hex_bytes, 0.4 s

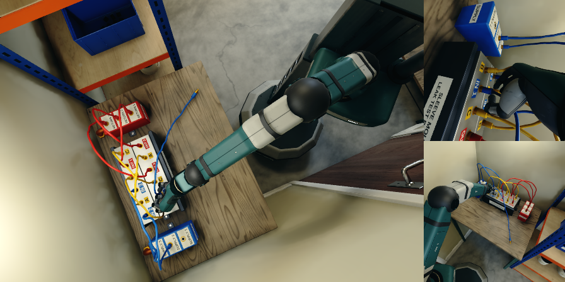R -205 903 -79, -68 71 18, -24 2 -97, 9, tips 17 29 106, 18 63 107, 7 43 73. Base. Camera 1032, -1 99 12, 100 1 0

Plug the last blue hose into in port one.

7C378C6877E87F97EBD8B80381D7F67FD81F7FD800800800800800800
